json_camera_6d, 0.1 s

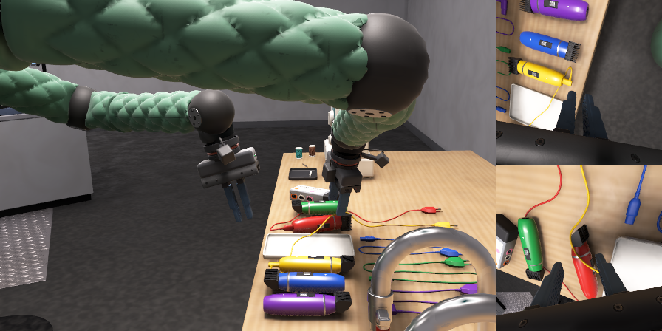R 215 91 1167, -4 82 58, 20 57 -80, 47. L -10 95 948, 29 95 15, -95 27 16, 11. Camera 1213, -4 -97 -24
{"right": {"position": [0.215, 0.091, 1.167], "rotation": [0.979, -0.083, 0.185, 0.199, 0.573, -0.795], "gripper": 0.047}, "left": {"position": [-0.010, 0.095, 0.948], "rotation": [-0.115, 0.189, -0.975, -0.950, 0.266, 0.164], "gripper": 0.011}}

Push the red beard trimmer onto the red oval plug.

{"right": {"position": [0.214, 0.096, 1.169], "rotation": [0.979, -0.083, 0.185, 0.198, 0.573, -0.795], "gripper": 0.047}, "left": {"position": [-0.009, 0.096, 0.948], "rotation": [-0.116, 0.188, -0.975, -0.949, 0.267, 0.164], "gripper": 0.011}}
